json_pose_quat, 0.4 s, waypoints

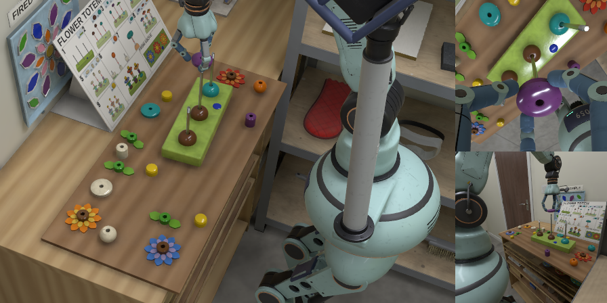R 428 0 254, -5 -2 -100, -92 -40 6, 45, tips 0 -24 143, 32 11 145, -32 12 146. Base. Camera -184 1171 1378, 26 -62 -74, -88 -47 8
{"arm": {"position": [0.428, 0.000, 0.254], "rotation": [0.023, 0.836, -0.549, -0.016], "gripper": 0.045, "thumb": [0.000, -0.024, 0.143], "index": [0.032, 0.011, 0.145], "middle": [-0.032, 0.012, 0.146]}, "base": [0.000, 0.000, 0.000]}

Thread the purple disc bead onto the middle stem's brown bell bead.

{"arm": {"rotation": [0.023, 0.836, -0.549, -0.017], "gripper": 0.044, "thumb": [0.000, -0.045, 0.146], "index": [0.021, 0.010, 0.143], "middle": [-0.021, 0.009, 0.144]}}
